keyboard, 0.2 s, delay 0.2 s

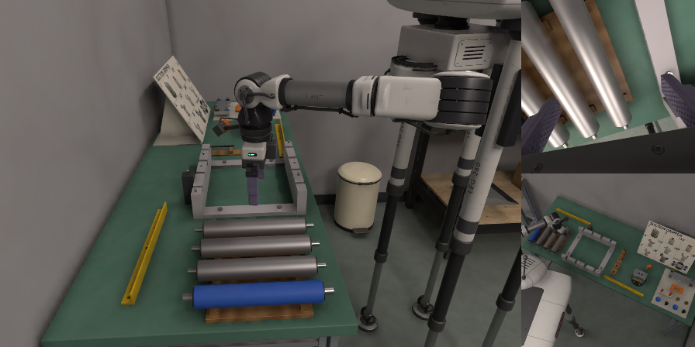R -14 416 720, 0 100 0, 11 0 99, 110. Base. Camera 553, -1 47 88, 100 1 0

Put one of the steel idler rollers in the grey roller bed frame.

> d1 s1 q1
